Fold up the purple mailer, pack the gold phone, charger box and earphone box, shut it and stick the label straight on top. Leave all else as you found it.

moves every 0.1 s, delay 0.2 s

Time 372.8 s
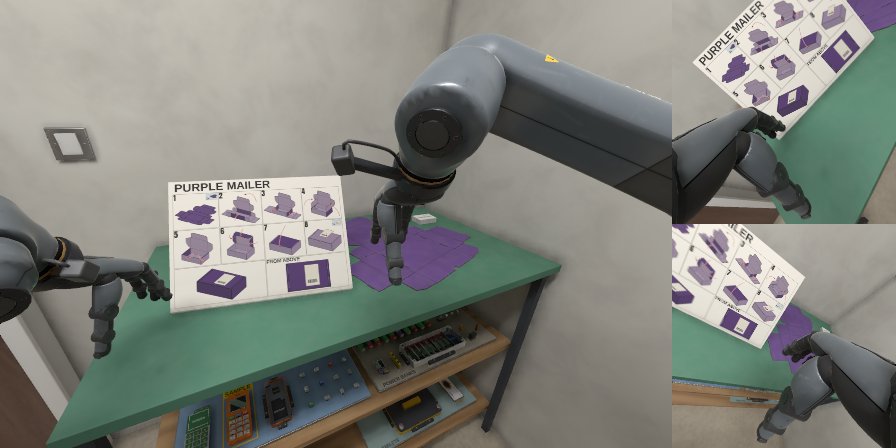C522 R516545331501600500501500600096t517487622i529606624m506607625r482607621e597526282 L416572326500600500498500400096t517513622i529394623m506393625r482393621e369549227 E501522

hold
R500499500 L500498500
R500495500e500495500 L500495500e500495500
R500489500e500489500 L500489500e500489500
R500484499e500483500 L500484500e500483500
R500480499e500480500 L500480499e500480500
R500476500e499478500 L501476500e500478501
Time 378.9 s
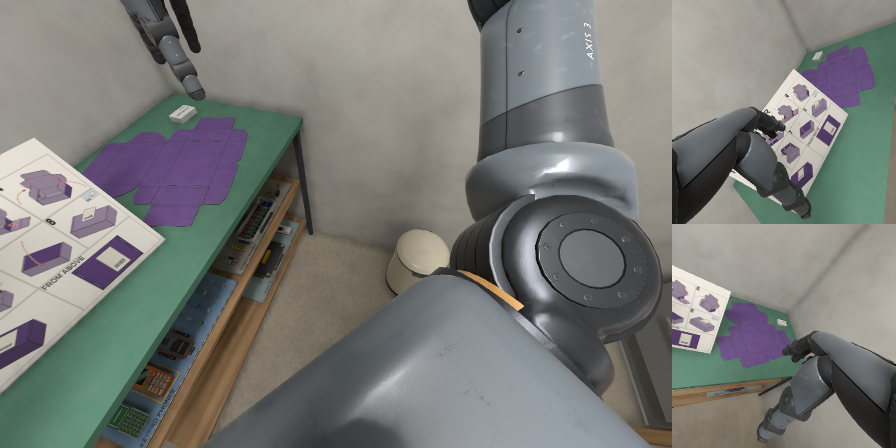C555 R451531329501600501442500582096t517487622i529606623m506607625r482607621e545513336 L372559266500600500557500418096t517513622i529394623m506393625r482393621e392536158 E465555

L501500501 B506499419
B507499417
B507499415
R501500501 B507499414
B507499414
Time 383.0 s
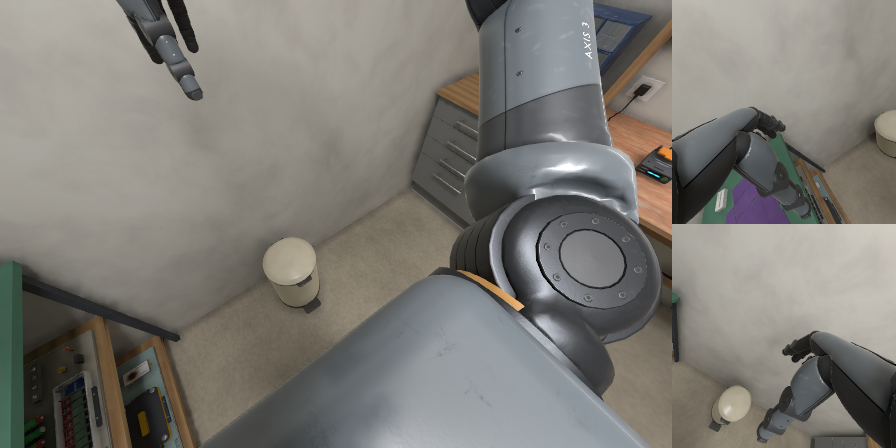C555 R450531328500600501442500582096t517487622i529606623m506607625r482607621e547513333 L371559265500600500557500418096t517513622i529394623m506393625r482393621e392536159 E465555

B548504580
R498500499 B549504581
L499500498 B549504581
B549504580
B548504578
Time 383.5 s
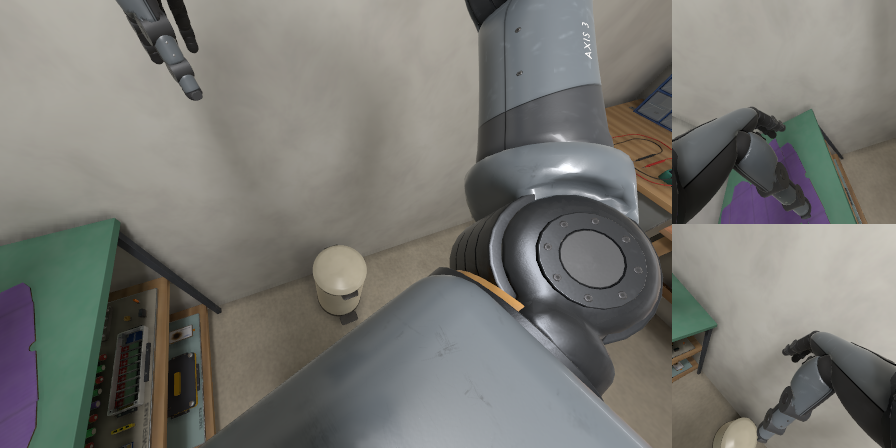C555 R450531328501600500442500582096t517487622i529606623m506607625r482607621e549513332 L371559265500600499557500418096t517513622i529394623m506393625r482393621e392537158 E465555

B546504574
B543503569
R500500499 B539503563
B535503556
L502499499 B530502548
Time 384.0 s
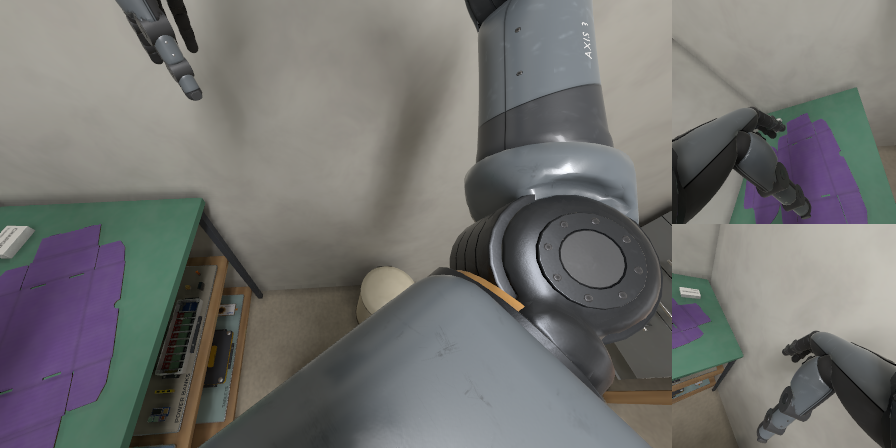C555 R450531328501600500442500582096t517487622i529606623m506607625r482607621e548513332 L371559265500600499557500418096t517513622i529394623m506393625r482393621e393537158 E465555

B525502538
R502499499 B519501529
R503499500 B513501521
L502499500 B507501511
R503499499 B502501507
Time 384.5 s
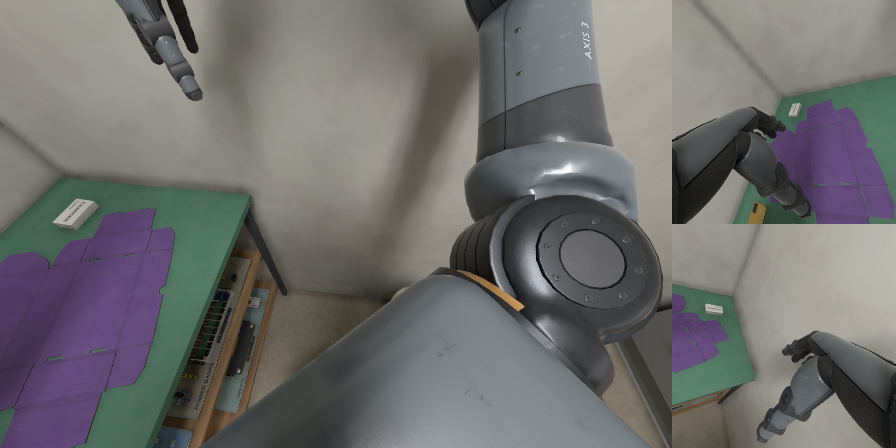C555 R450531328501600500442500582096t517487622i529606623m506607625r482607621e545513334 L371559265500600499557500418096t517513622i529394623m506393625r482393621e393537157 E465555

B499501510
B499501519
B500501529
R498500499 L498500499 B500501537
R497500499 B500501543
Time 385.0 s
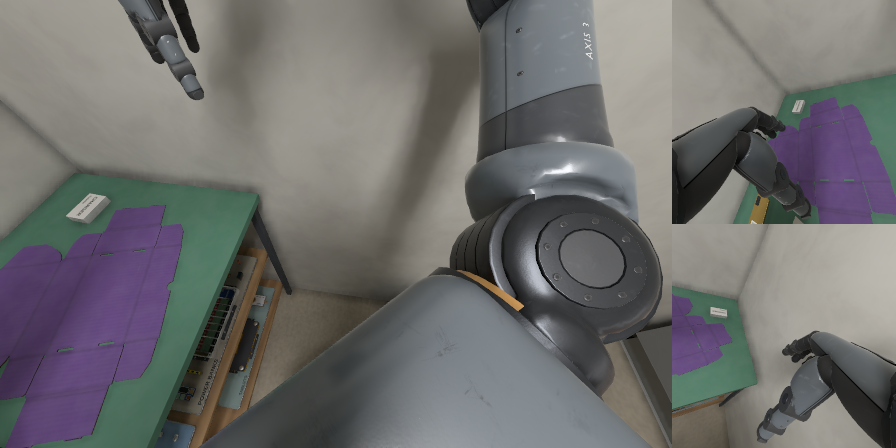C555 R450531329500600501442500582096t517487622i529606623m506607625r482607621e545513335 L371559265500600499557500418096t517513622i529394623m506393625r482393621e391536159 E465555

B500501550
B500501557
B500501562
L500500499 B500501568
B499501573
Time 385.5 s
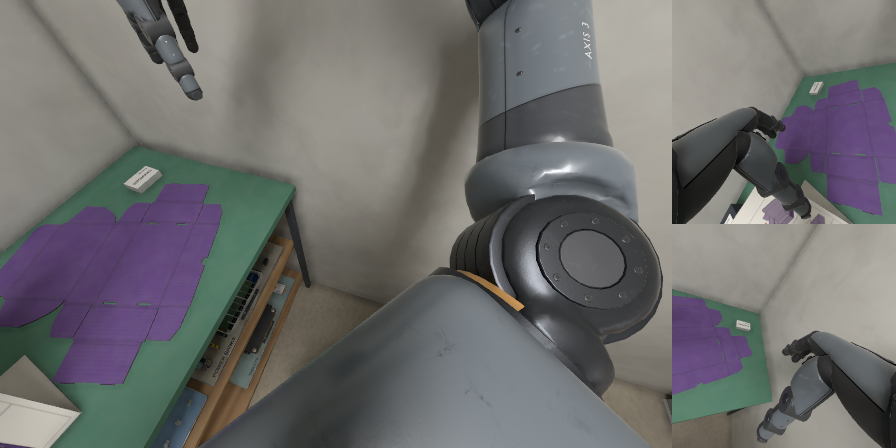C555 R450531328501600500442500582096t517487622i529606623m506607625r482607621e546513334 L371559265500600499557500418096t517513622i529394623m506393625r482393621e391536160 E465555

R499500499 B499501577
L500500498 B499501580
B500501583
R500500500 B500501584
B499501584
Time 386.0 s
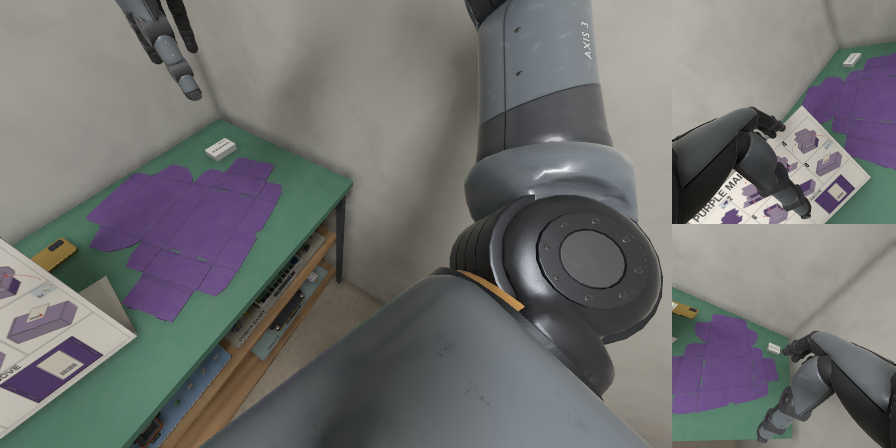C555 R450531328501600500442500582096t517487622i529606623m506607625r482607621e547513334 L371559265500600500557500418096t517513622i529394623m506393625r482393621e391537161 E465555

B499501583
B499501583
B499501581
B499501577
B499502573
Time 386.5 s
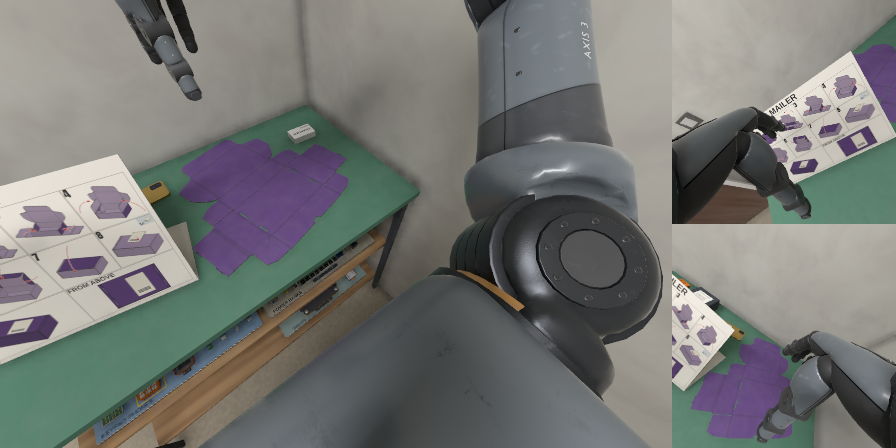C555 R450531328501600501442500582096t517487622i529606623m506607625r482607621e547513334 L371559265500600500557500418096t517513622i529394623m506393625r482393621e391537161 E465555

B499502567
B499502561
B499502555
R502500500 L501499501 B499502548
B499502541
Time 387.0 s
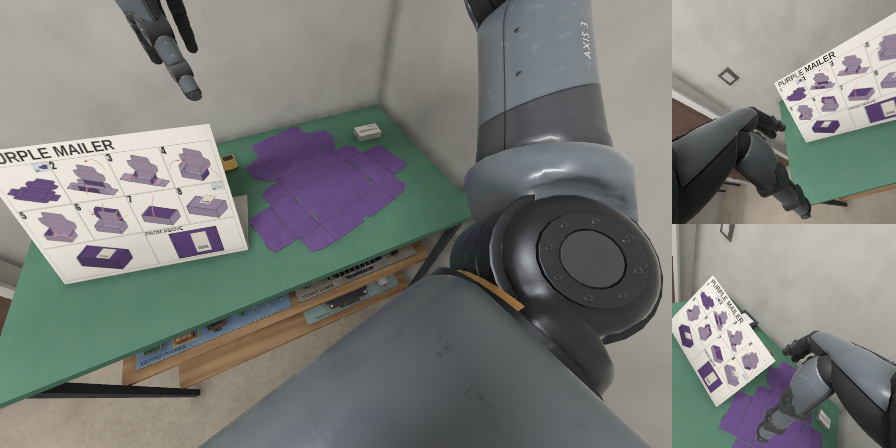C555 R450531328501600501442500582096t517487622i529606623m506607625r482607621e546513335 L371559265500600500557500418096t517513622i529394623m506393625r482393621e391537160 E465555

R501500501 L501500501 B499502533
L501500501 B499502525
R501500501 B500502516
R502500501 L501500501
hold
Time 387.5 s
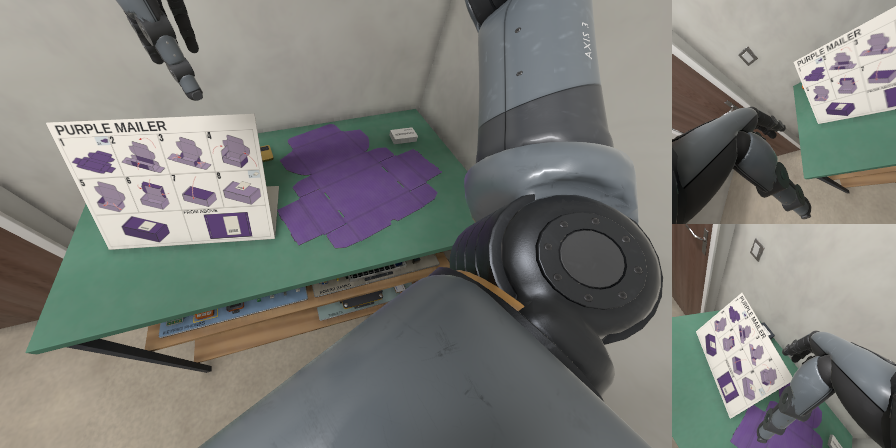C555 R450531329501600501442500582096t517487622i529606623m506607625r482607621e545513335 L371559265500600500557500418096t517513622i529394623m506393625r482393621e392537158 E465555

hold
hold
hold
hold
hold
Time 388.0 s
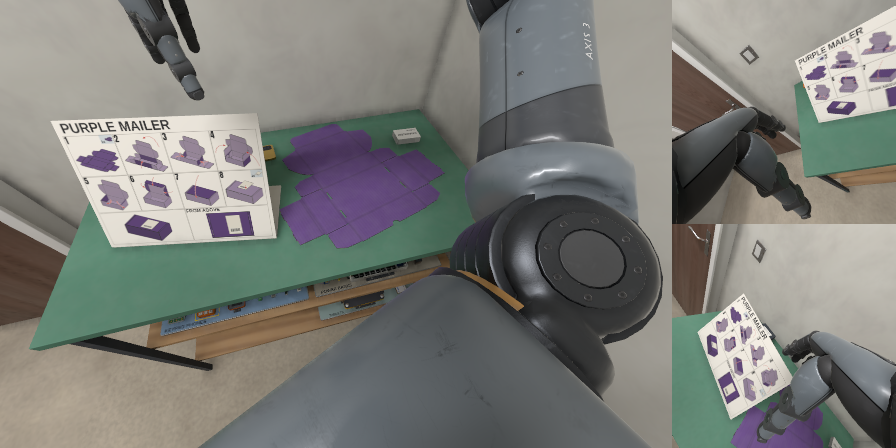C555 R450531329501600501442500582096t517487622i529606623m506607625r482607621e544513335 L371559265500600500557500418096t517513622i529394623m506393625r482393621e392536158 E465555

hold
hold
B500500500
R500501499499500500500
R499503496497500501500
R498506494494500502500
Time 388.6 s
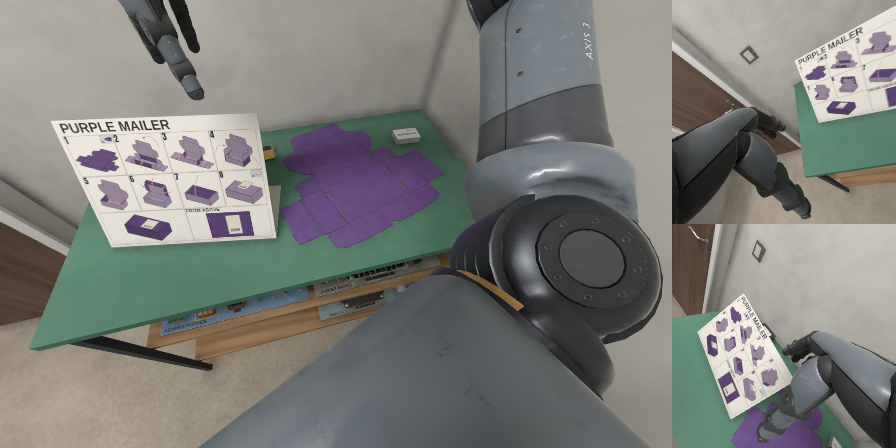C555 R450531329501600500442500582096t517487622i529606623m506607625r482607621e544513335 L371559265500600500557500418096t517513622i529394623m506393625r482393621e392536158 E465555

R497508492491499502500
R497510489488499503500
R496511486484500504500
R496511483481500504500
R496511481479501505500
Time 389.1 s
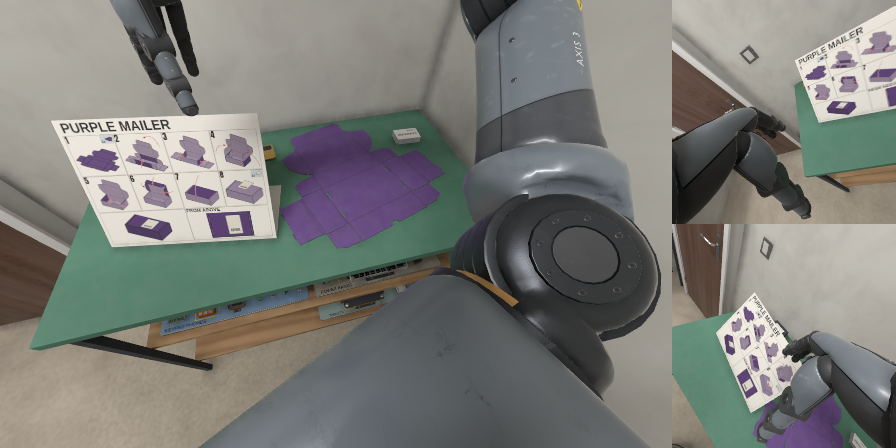C555 R449535324497599485441511580096t517487622i529606623m506607625r482607621e545516337 L371559265500600500557500418096t517513622i529394623m506393625r482393621e393536158 E465555

R496509479476502505500e503523507
R497507478473503505500
R497503478469504506500
R498499479466505506500
R499493482464507505500
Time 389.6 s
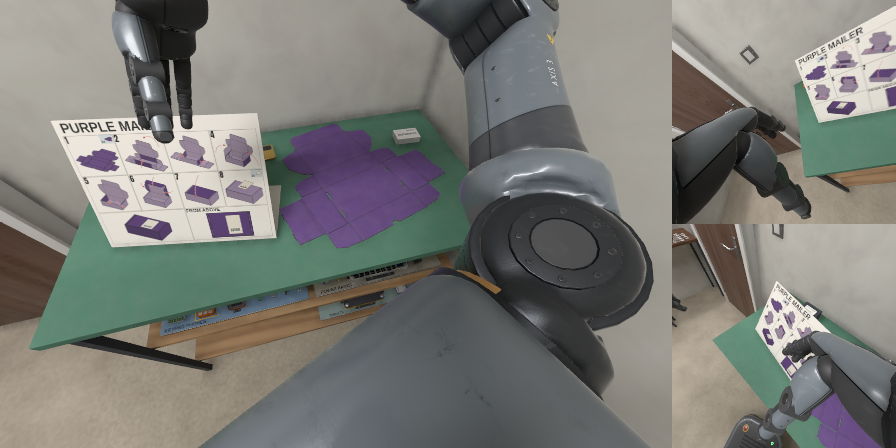C555 R446540311487582444442539571096t517487622i529606623m506607625r482607621e546526340 L371559265500600500557500418096t517513622i529394623m506393625r482393621e393536158 E465555

R499488486461509504500
R500483492458510503500
R501479501456511502500e512535499
R502476511454512501500
R504475521451513500500
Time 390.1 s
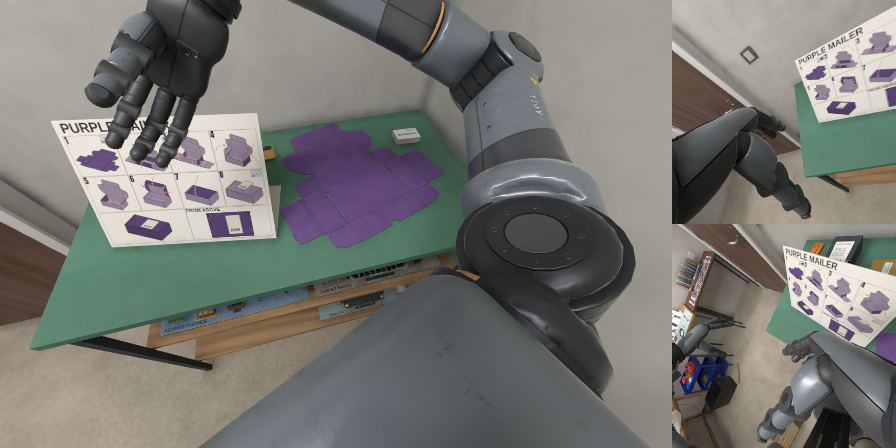C555 R445532302470525408446575538096t517487622i529606623m506607625r482607621e552541341 L371559265500600500557500418096t517513622i529394623m506393625r482393621e393536158 E465555

R506476533449514499500
R509479546447514498500
R512485558445514497500e524532485
R516494568444514496500e526529482
R520505577443514496500e527528479
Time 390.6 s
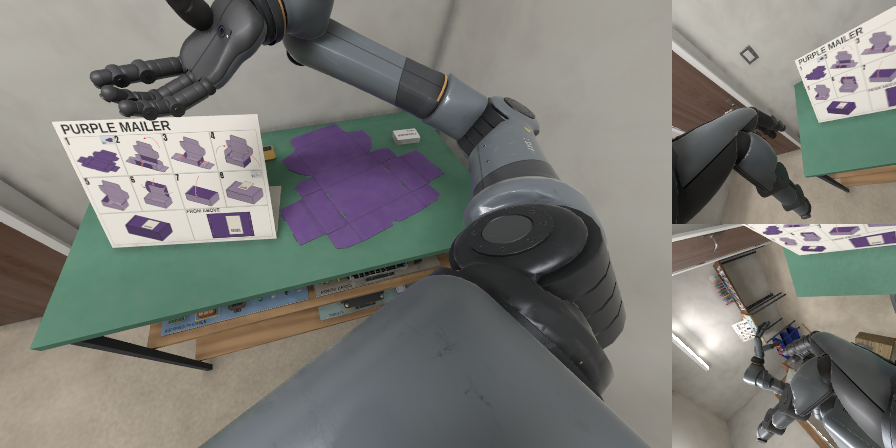C555 R448516320448446434450582473096t517487622i529606623m506607625r482607621e561560337 L371560265500600500557500418096t517513622i529394623m506393625r482393621e393536158 E465555

R526518582442513496500e527527476
R533532584442512496500e528525473
R539544583442512497500e528522471
R545556579441512499500e528518469
R552567572441512500500e528515467
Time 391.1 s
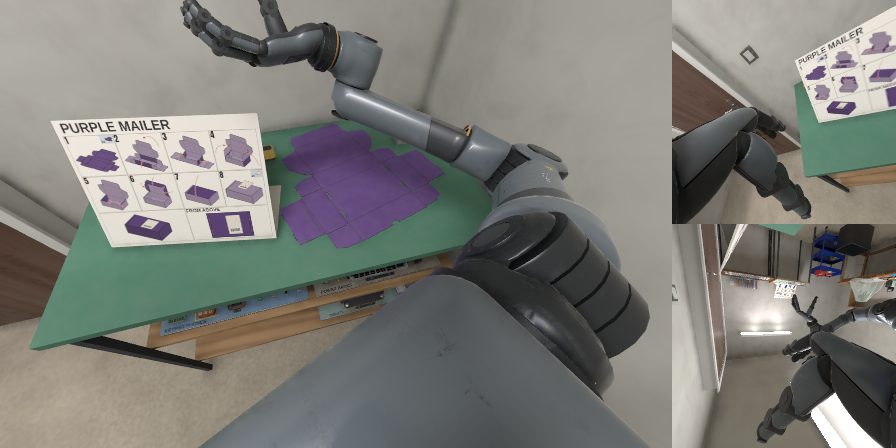C555 R461523365435427523442527423096t517487622i529606623m506607625r482607621e576573326 L371559265500600500557500418096t517513622i529394623m506393625r482393621e392536158 E465555

R558576564442513501500e528511466
R565583556442516502500e526508465
R572585549442519502500e524505465
R575578538445520501500e521502468
R570564526452519500500e516502474
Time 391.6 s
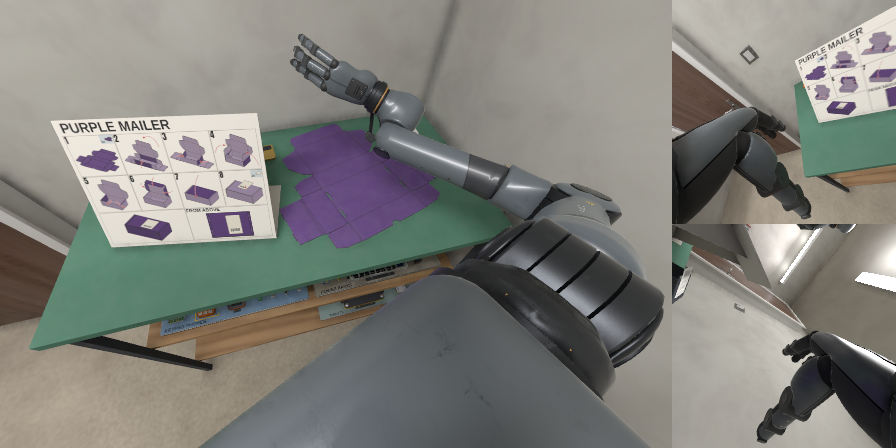C555 R491564403450493586426451453096t517487622i529606623m506607625r482607621e591579309 L371559265500600500557500418096t517513622i529394623m506393625r482393621e392537158 E465555

R561549515460518499500e511502479
R554537507465516498500e508502483
R549529500469514498500e506503485
R544524494472512498500e505502487
R542519490474511498500e504502489
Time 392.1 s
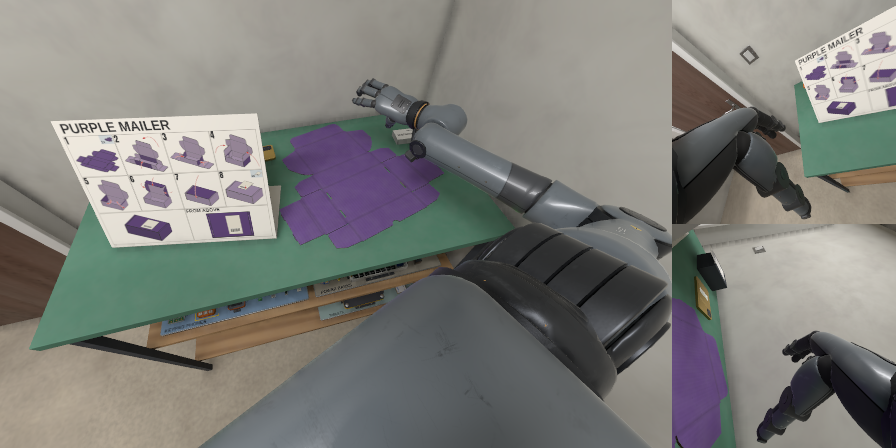C555 R525595414477561576422442524096t517487622i529606623m506607625r482607621e599578296 L371559265500600500557500418096t517513622i529394623m506393625r482393621e392536158 E465555

R538516487476510499500e504501490
R534513484478509499500e505498491
R530510482479507499500e504497493
R526508481481506499500e504497493
R523506481483506499500e504497494
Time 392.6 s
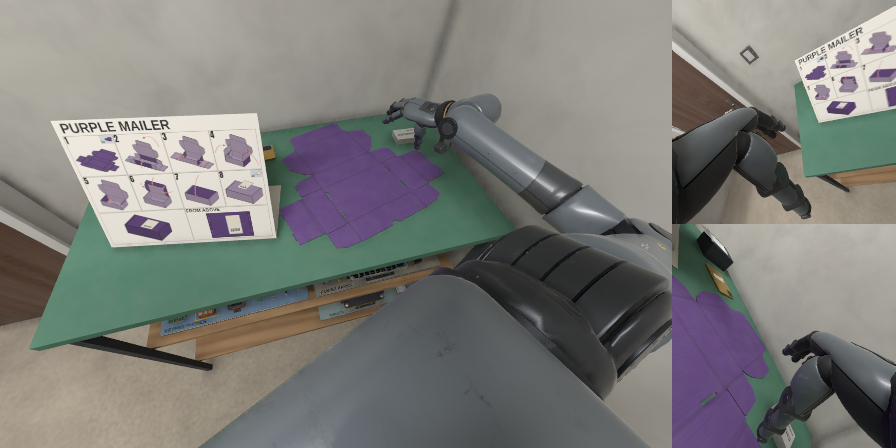C555 R546606406490589544429463560096t517487622i529606623m506607625r482607621e602578290 L371559265500600500557500418096t517513622i529394623m506393625r482393621e392536158 E465555

R521504482485505499500e504496494
R518502484487504500500e502498495
R515502485489503500500e502499496
R511502487491503500500e502499497
R508500490493502500500e502497498
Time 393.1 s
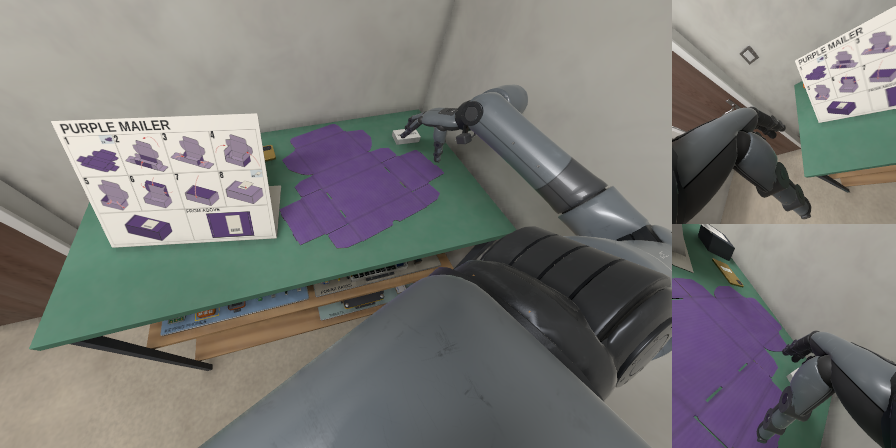C555 R558609396493598518435482574096t517487622i529606623m506607625r482607621e604577286 L371559265500600500557500418096t517513622i529394623m506393625r482393621e392536158 E465555

R506499493495501500500e501498499
R504500496497501500500
hold
hold
hold
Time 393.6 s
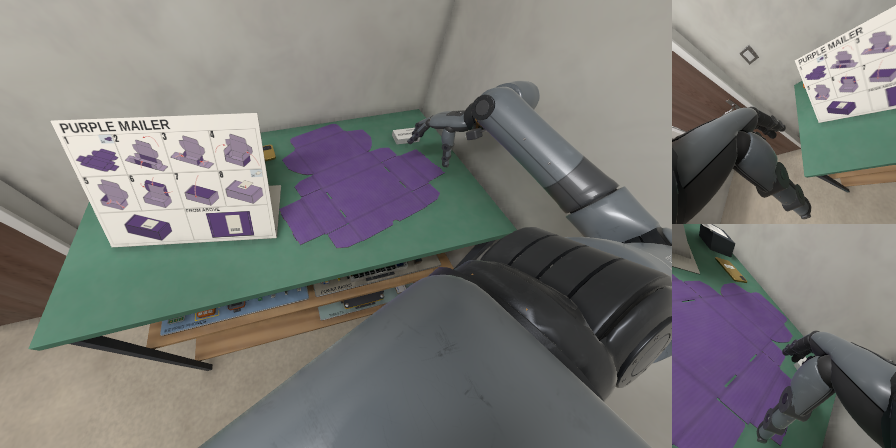C555 R561609391493599508437489577096t517487622i529606623m506607625r482607621e605576285 L371559265500600500557500418096t517513622i529394623m506393625r482393621e392536158 E465555

Rt500498500i500503499m500501500
Rt500491496i501511495m500507497r500503498
Rt500483491i502516491m500511493r499511494
Rt500479486i502520485m500519486r498515490
Rm500514489r498516488
Rt500491492i501510490m500511491
Ri501504495m500507495r499508493
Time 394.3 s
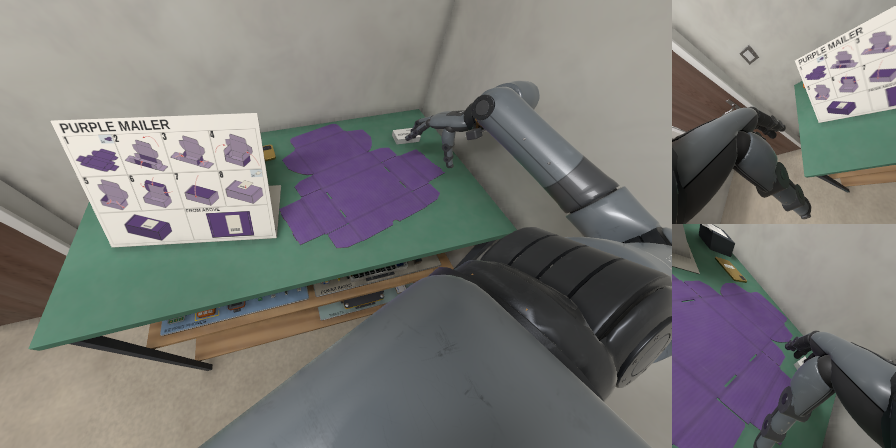C555 R561609391493599508437489577096t517472614i531620616m506618618r481616616e605576285 L371559265500600500557500418096t517513622i529394623m506393625r482393621e392536158 E465555

Rm500505496r499506495
hold
R503510508499501499500
R506522519498503498500
R508529525497505497500r500501500
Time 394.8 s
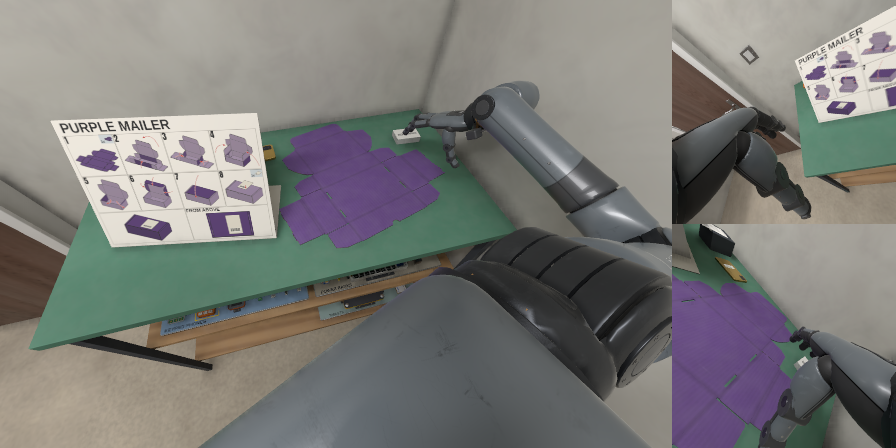C555 R561609391493599508437489577096t517464606i532629607m506631608r480629604e605576285 L371559265500600500557500418096t517513622i529394623m506393625r482393621e392536158 E465555

R508530525497505497500
R507528521498505498500
R505525516498504498500
R503521510498504497500
R502516506498505497500
